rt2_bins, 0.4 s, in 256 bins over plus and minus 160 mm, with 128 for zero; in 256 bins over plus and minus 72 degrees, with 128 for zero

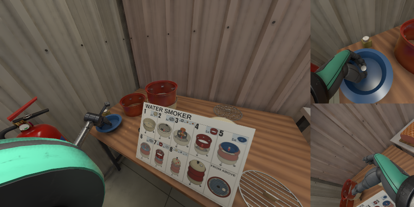R 489 -100 482, 39 91 -16, 89 -41 -18, 96, tips 15 -12 123, 21 106 124, 4 106 125, -13 107 122, -28 104 102. L 373 670 31, 42 0 -91, 0 -100 0, 14, tips 15 -31 124, 24 -60 125, 7 -60 125, -10 -40 63, -21 -39 57. Base. Head 35 26. Camera 155 53 526, 65 52 -56, 57 -82 -10

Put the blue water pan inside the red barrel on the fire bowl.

0 128 128 128 128 128 128 0 128 128 128 128 128 128 128 128 128 128 128 128 128 128 128 127 128 147 128 128 127 255 128 128 128 128 128 128 128 128 128 128 128 126 128 128 127 128 128 128 128 128
